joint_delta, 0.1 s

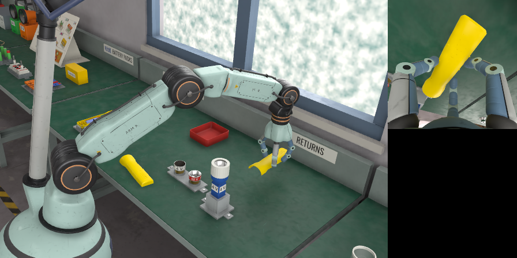R joints 8 41 54 1 73 66, 620 -83 94, 1 0 -100, 28 -96 1, 51, tips 0 -38 146, 26 18 145, -26 18 145. Torso joints 161. Base. Camera -220 -982 866, 43 76 -49, 88 -48 4

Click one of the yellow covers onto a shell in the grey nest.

R482464553500486468485t500512497i494491497m505493498 B500500500
